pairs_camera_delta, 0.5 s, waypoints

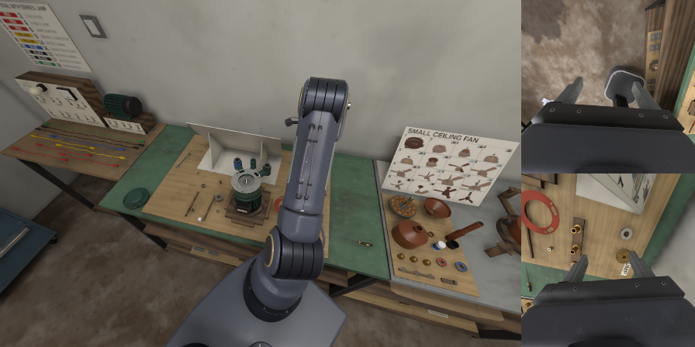R 190 -111 875, -4 62 78, -9 -78 62, 76. L -612 324 339, 1 62 79, 48 -69 54, 92. Base. Head -46 52. Camera 792, 0 -62 -78

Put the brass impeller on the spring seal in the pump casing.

R: position x=+67 y=+24 z=+120 rotation rx=+0.0 ry=+1.3 rz=-2.2 | base forward=+0 left=+0 turn_left=+0.0
